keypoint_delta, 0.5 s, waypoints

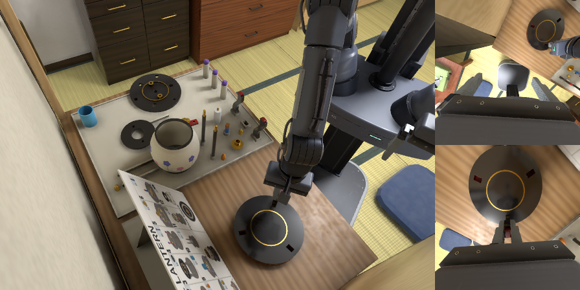R 221 764 382, 0 100 -1, -95 0 30, 11. L 445 522 333, 0 100 0, -83 0 55, 110. Base. Camera 861, 5 81 58, 100 -7 0

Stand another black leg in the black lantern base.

R501503501514499497486499506 L500500500500500500500500500 B500500500
